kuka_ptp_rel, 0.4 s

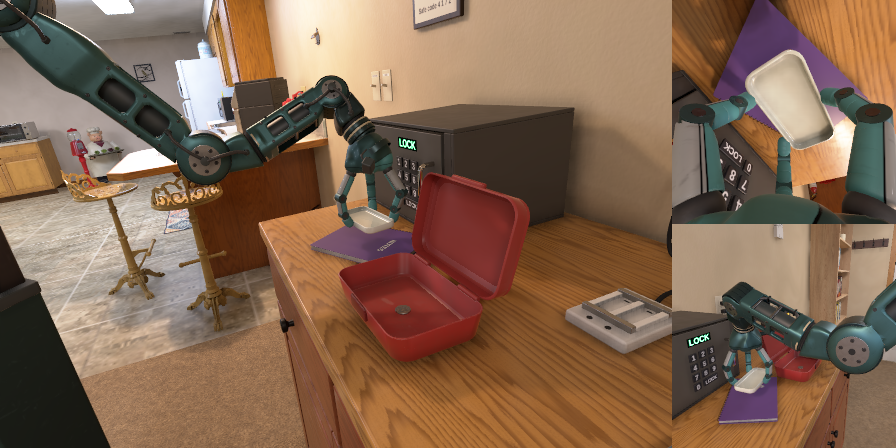R joints 45 33 80 -31 -87 -132, 402 -400 72, 0 0 -100, 15 99 0, 79, tips 0 -45 152, 47 27 152, -38 22 152. Torso joints 781. Camera -282 -674 338, 83 44 -36, 42 -90 -12

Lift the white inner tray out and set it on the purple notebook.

PTP_REL {A1 -0.30, A2 0.55, A3 -1.13, A4 -0.19, A5 0.32, A6 0.50}
GRIP(64.2)
